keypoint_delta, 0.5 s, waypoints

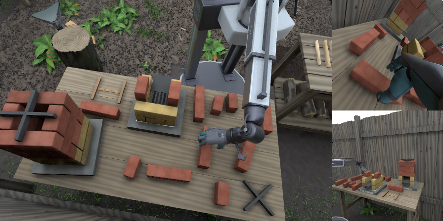R 239 885 256, 0 100 1, -98 0 20, 69, tips 15 5 122, 21 90 123, 4 90 123, -12 90 120, -28 90 104. Base. Camera 990, 4 90 44, 100 -4 0

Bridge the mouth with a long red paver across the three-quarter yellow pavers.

R497528505490500499509500496t500505500i500493500m500494500r500496500l500496501 B500500500
